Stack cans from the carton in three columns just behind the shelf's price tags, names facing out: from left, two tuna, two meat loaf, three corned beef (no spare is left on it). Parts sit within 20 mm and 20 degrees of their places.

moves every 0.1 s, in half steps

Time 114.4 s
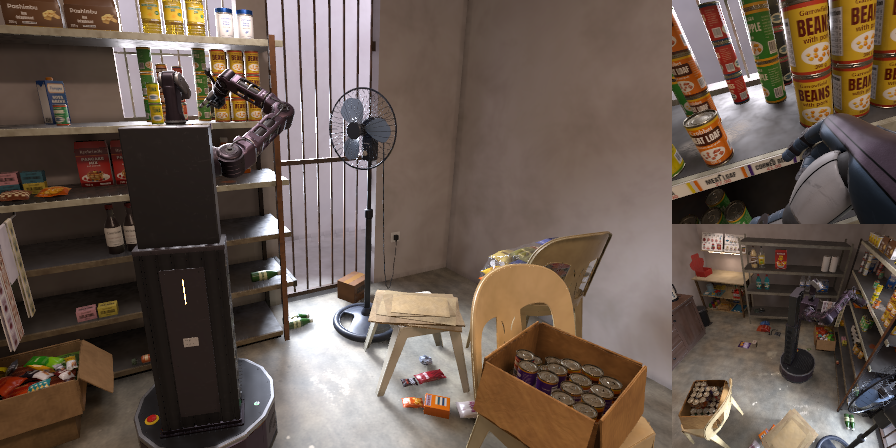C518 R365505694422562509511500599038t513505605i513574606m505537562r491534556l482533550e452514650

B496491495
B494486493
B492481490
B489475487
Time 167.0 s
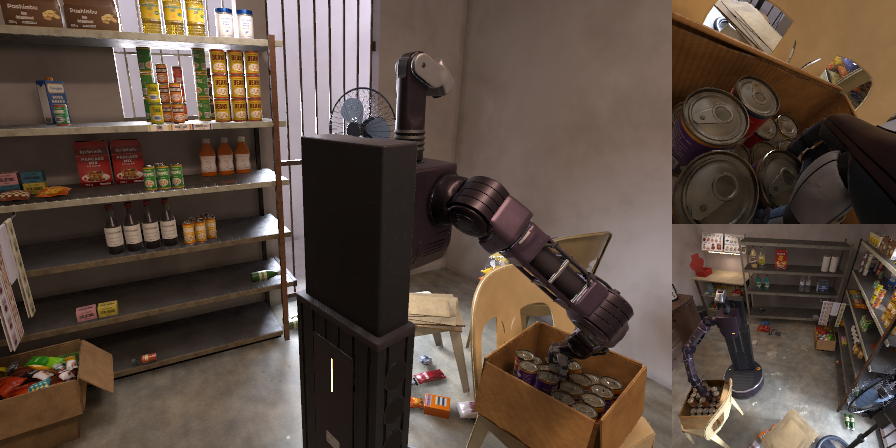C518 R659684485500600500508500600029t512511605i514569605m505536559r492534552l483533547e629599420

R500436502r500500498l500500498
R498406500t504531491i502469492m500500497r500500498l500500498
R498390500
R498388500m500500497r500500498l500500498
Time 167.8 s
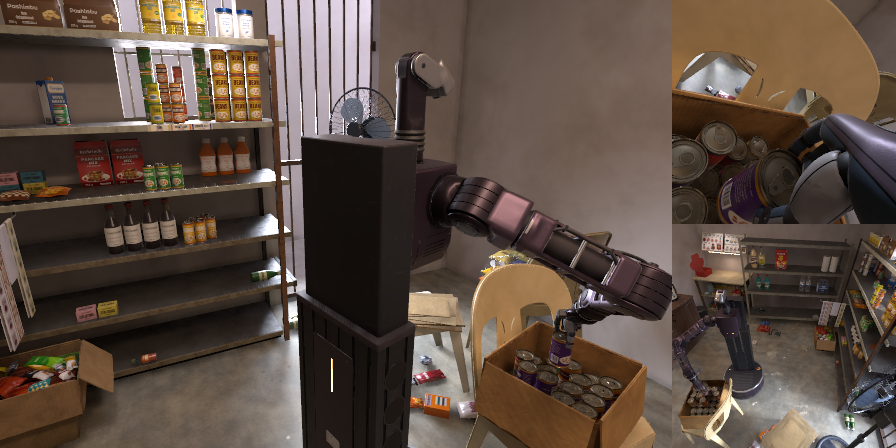C518 R659659485501600500508500600029t513512604i514570605m505537553r492535548l482534543e637581409

hold
Rr500501499l500501500
hold
hold
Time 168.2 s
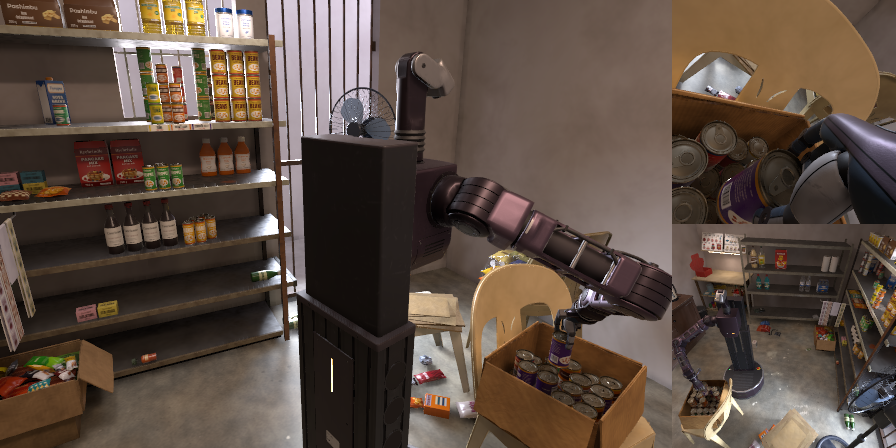C518 R659659485501600500508500600029t513512604i514570605m505537553r492536547l482535543e637582409

R498498502
hold
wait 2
R492500495500480500500t504531492
R483500487500460500500
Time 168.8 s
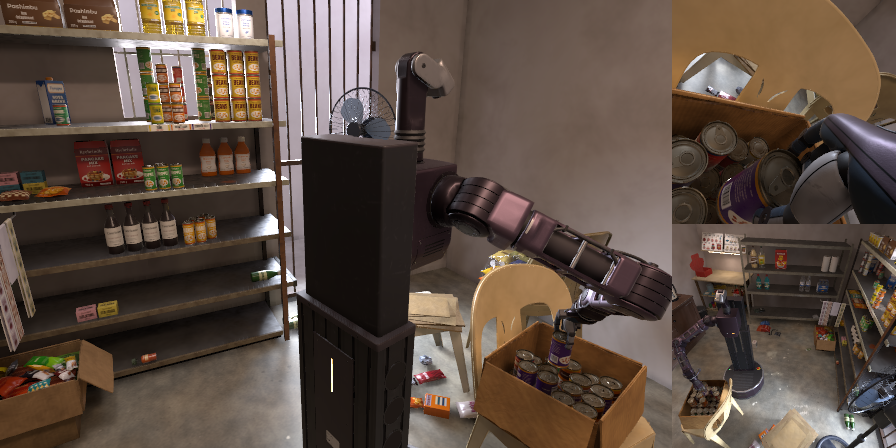C518 R659659485500600500505500600029t513512604i514570605m505537553r492536547l482535543e637582409

R476500482500440500500
R472500480500432500500
R472500480500428500500
R472500478500428500500
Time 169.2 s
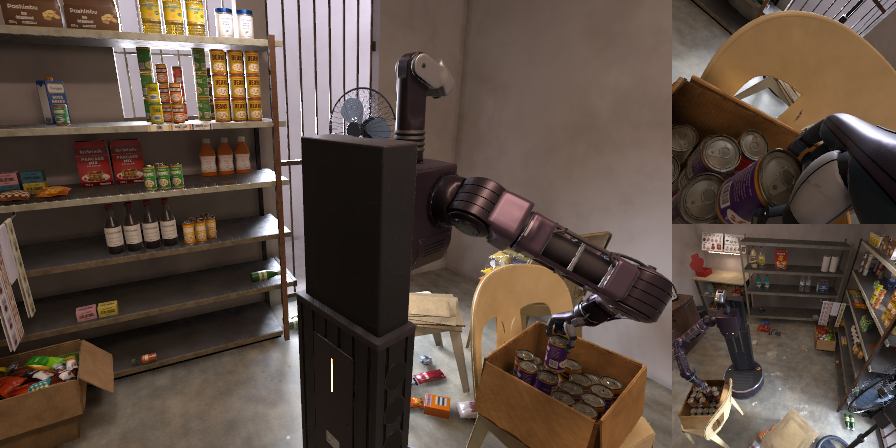C518 R654659481500600500465500594030t514511605i514570605m505537553r492536547l482535543e636583410

R472500478500428500500
R474500480500432500500
R481504484498446500500e506502528
R485506489498462500500
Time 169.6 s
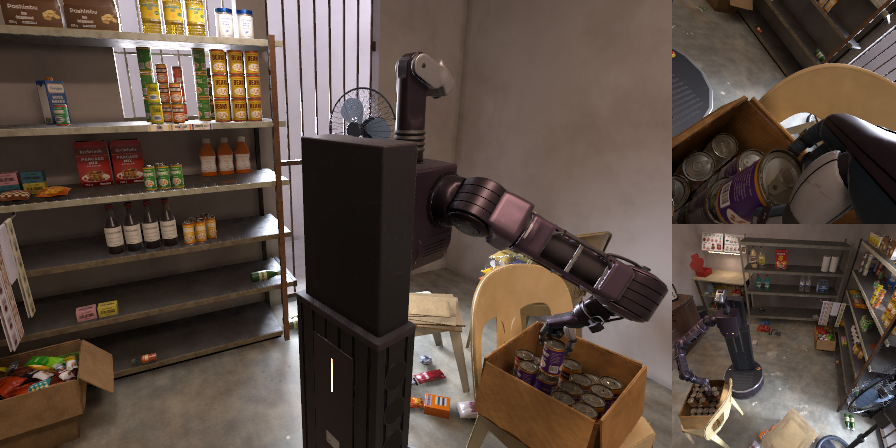C518 R650660478500600501429500570030t514511605i514570605m505537553r492536547l482535543e637585414

R491514493498478500500
R494518499t502524495i501477496
R498514500t501508499i500492499
Rt500499500i500501500
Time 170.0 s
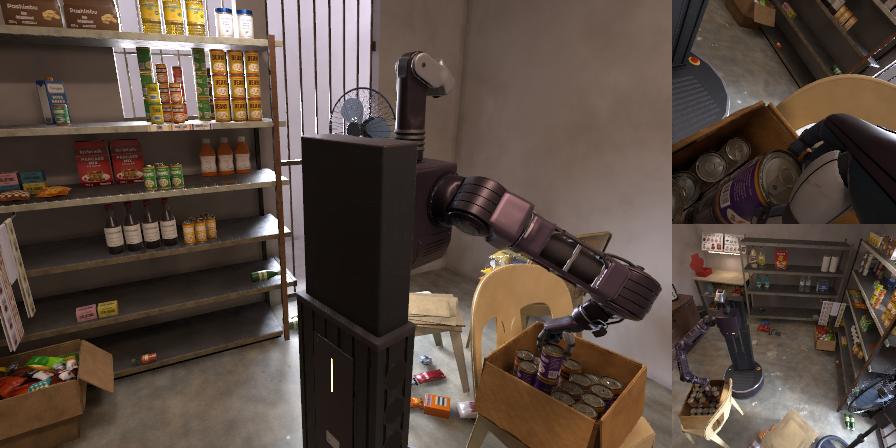C518 R649663477500600500422500563030t514511605i513570605m505537553r492536547l482535543e637586417

Rt500497500i501503500
Rt500495500i501504500
Rt499488499i500509500m500499504r500500501l500498502
Rt498492500m500500505r500498505l500499502
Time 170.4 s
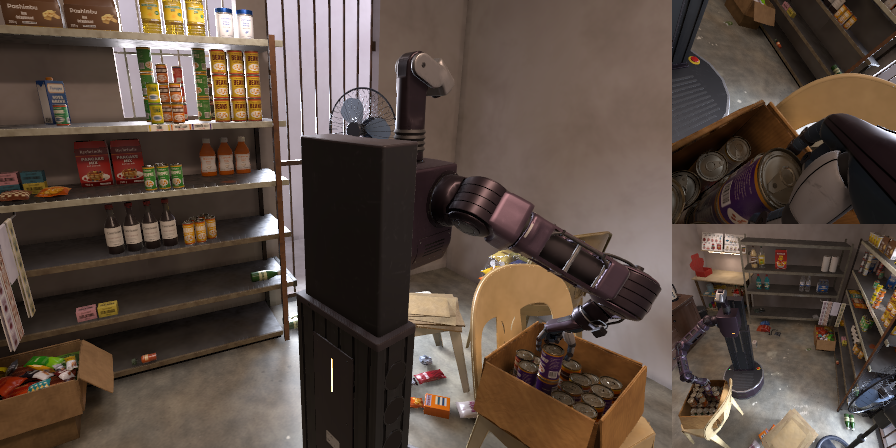C518 R649663477500600500422500563036t514507605i514574605m505537553r492536547l482535543e637586417

Rt499496500i499501500m500500506r500499504l500499504
Rt499501500m500500505l500499502
Rm500500504r500500502l501498503
R498494500t500495500i500505500l501499503
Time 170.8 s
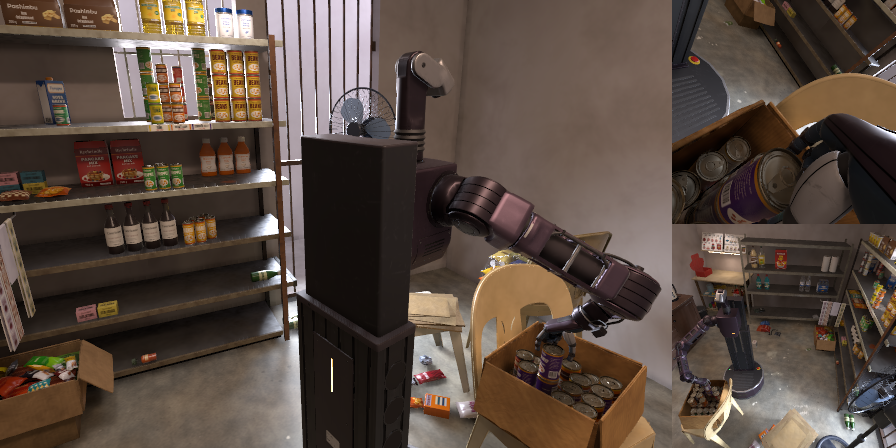C518 R649663477500600500422500563043t513501604i513577605m505537561r492535552l482533547e637586417

R498468500500504500500r500500502l501500503
R498442500498510502500t500495500m500500501r500500502
R496446498494530505500i500502500l500500501
R494472499491550509500
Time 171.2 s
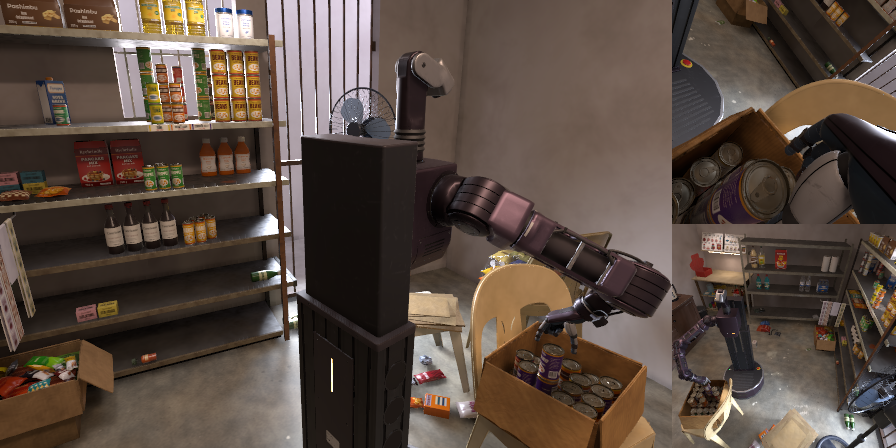C518 R649655477499600499427500569052t513495604i513583605m505537562r492534554l482533550e638582413

R492494497489566513500r500499501
R494498497491572517500e495484464
R494498495493572517500
R494498495494572519500
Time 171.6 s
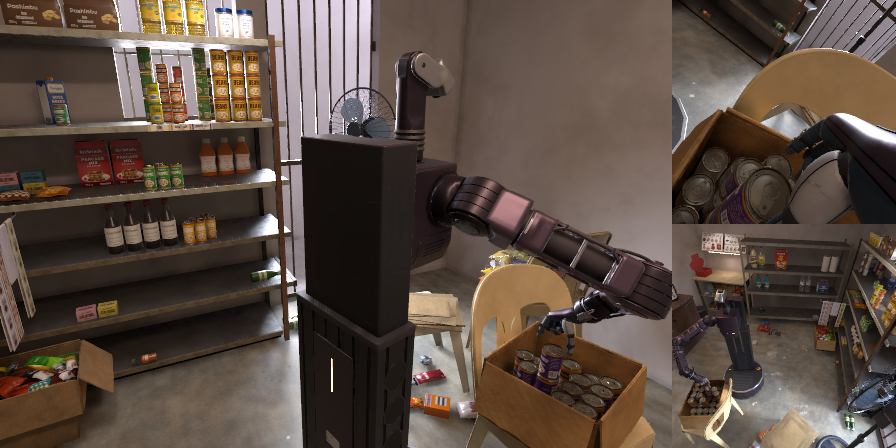C518 R647654476488599496464500593052t513495604i513584605m505537562r492534555l482533550e636579406

R492500495496572518500
R492500495498574520500
R494500495502572518500
R493500493502572518500
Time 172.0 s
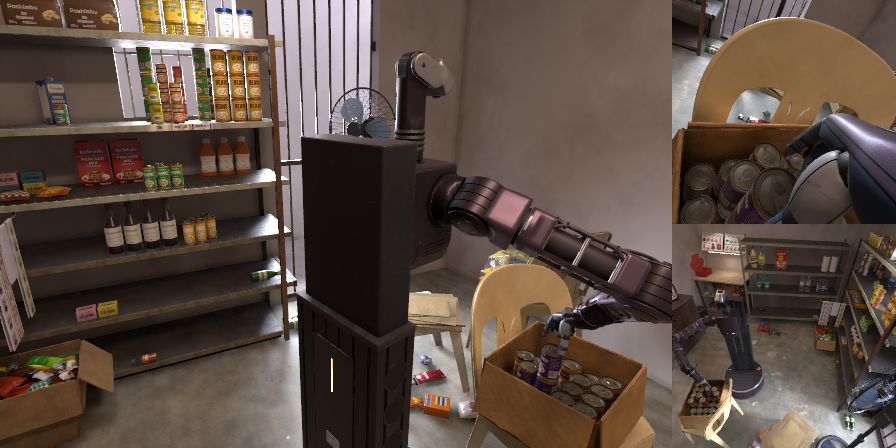C518 R646654475475597503511500599052t513495604i513584605m505537562r492533555l482533550e634577399

R491500493503568516500
R492498495505564516500
R490498495507562515500e475508466
R490500495509562515500e456534458
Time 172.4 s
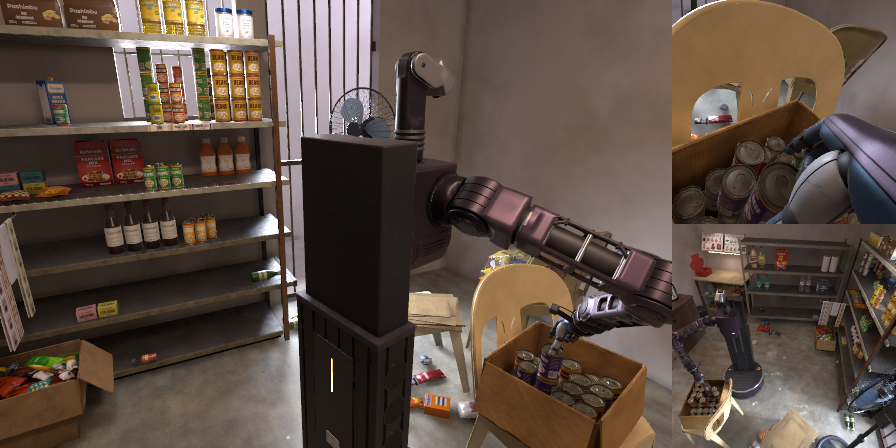C518 R645654474470594516547500588052t513495604i513584605m505537562r492533555l482533550e632575394

R487502493511566513500
R489500493513568513500
R491500493515572511500
R491500493515574509500
